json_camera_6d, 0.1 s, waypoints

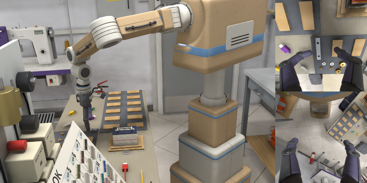R 159 -481 1411, 6 93 38, -79 27 -55, 126, tips 0 -74 146, 0 74 147. L -209 134 1203, 7 92 38, 4 38 -92, 59, tips 0 45 146, 0 -31 133. Base. Camera 623, -6 -92 -38
{"right": {"position": [0.159, -0.481, 1.411], "rotation": [0.608, 0.267, -0.748, -0.792, 0.271, -0.547], "gripper": 0.126, "thumb": [0.000, -0.074, 0.146], "index": [0.000, 0.074, 0.147]}, "left": {"position": [-0.209, 0.134, 1.203], "rotation": [0.997, -0.079, 0.013, 0.042, 0.379, -0.924], "gripper": 0.059, "thumb": [0.000, 0.045, 0.146], "index": [0.000, -0.031, 0.133]}, "base": [0.000, 0.000, 0.000]}

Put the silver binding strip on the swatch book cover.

{"right": {"position": [0.158, -0.481, 1.411], "rotation": [0.608, 0.266, -0.748, -0.792, 0.271, -0.547], "gripper": 0.126, "thumb": [0.000, -0.074, 0.146], "index": [0.000, 0.074, 0.147]}, "left": {"position": [-0.227, 0.153, 1.222], "rotation": [0.998, -0.069, 0.015, 0.040, 0.379, -0.924], "gripper": 0.039, "thumb": [0.000, 0.030, 0.130], "index": [0.000, -0.022, 0.131]}, "base": [0.000, 0.000, 0.000]}
